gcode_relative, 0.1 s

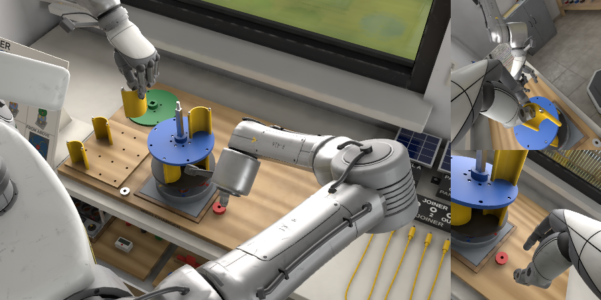R 514 159 140, -9 15 -98, 83 56 0, 23, tips 14 24 134, 16 78 136, 7 46 80, -11 43 71. L 433 368 336, 0 -4 -100, -24 97 -4, 0, tips 17 -42 134, 18 -56 135, 7 -49 68, -11 -47 60. Camera 39 -471 1086, 42 56 -72, 80 -60 0

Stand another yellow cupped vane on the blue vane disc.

T1 G91 G1 X0.0 Y0.0 Z0.0 A0.0 B0.0 C0.0 S22.3
T2 G91 G1 X6.0 Y-10.1 Z-15.6 A-0.2 B-0.1 C-4.4 S0.0
